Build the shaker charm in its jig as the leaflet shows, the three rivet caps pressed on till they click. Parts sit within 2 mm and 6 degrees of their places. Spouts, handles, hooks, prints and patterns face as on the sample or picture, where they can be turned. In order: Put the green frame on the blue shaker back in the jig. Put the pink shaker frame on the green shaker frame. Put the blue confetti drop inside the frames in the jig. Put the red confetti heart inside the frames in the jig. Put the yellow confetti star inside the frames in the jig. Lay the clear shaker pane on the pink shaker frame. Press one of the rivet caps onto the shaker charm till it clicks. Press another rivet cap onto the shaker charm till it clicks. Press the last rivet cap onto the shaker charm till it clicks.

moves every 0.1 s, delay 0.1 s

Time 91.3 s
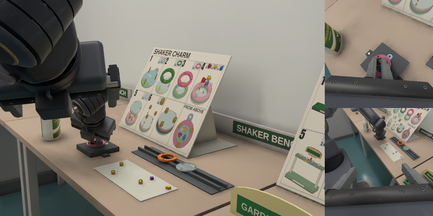C513 R469526369490551585598492517110e426444287 L453584506492570571593531480014e399501492

hold
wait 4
L499495499e498501500
L499492499
L499489499500500499500
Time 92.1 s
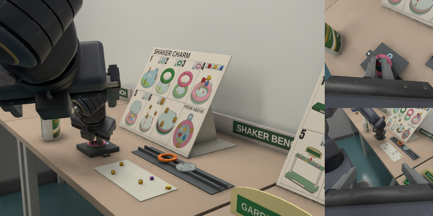C513 R469526369490551585598492517110e426444287 L453584506492570571593531480014e399501492

L500488499500500498540
L500491500500500493540
L500496500499500488540
L501498499497500485540
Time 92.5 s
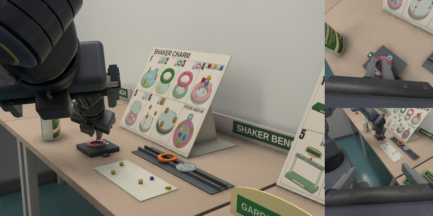C513 R469526369490551585598493517110e426444287 L454580506497570571595524480014e393498491

L501499499495500484540
L501499499495500486527
L500498499497500490500
hold
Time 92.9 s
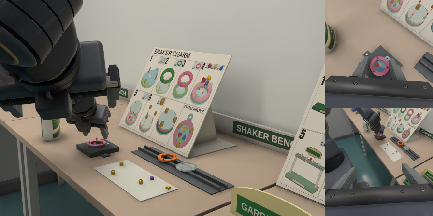C513 R469526369490551585598492517110e426444287 L454580505512574566598503480055e384497491

L500499499
hold
hold
hold
